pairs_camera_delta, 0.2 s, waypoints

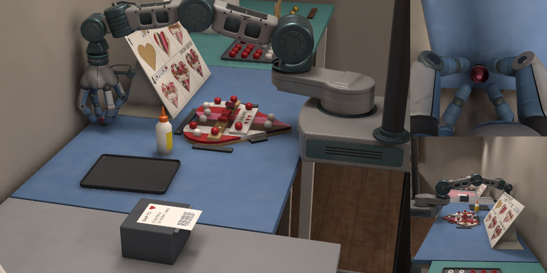R -298 -63 1970, 2 91 41, -86 22 -46, 42, tips 0 -31 157, 30 0 157, 0 30 157, -31 0 156. Base. Camera 783, -1 -91 -41

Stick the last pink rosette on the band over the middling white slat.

position x=+0 y=+7 z=+3 rotation rx=+0.0 ry=-0.1 rz=+0.1 grip=-3 thumb thumb_x=+0 thumb_y=+0 thumb_z=+1 index index_x=+0 index_y=+0 index_z=+1 middle middle_x=+0 middle_y=-1 middle_z=+0 ring ring_x=+0 ring_y=+0 ring_z=+1 | base forward=+0 left=+0 turn_left=+0.0
